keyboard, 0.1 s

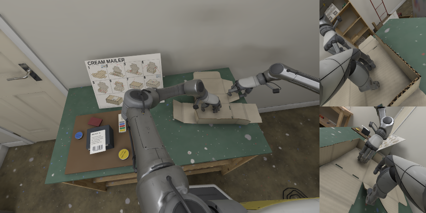R 397 766 546, -22 98 1, -97 -22 4, 32, tips 14 17 124, 17 82 123, 6 47 80, -11 43 71. L 242 804 478, 1 100 5, -100 1 4, 44, tips 14 -21 134, 25 -81 135, 6 -81 135, -11 -82 131. Base. Camera 823, -5 84 54, 100 6 0

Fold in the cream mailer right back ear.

R> d6 f13 x5 index 0 -4 1
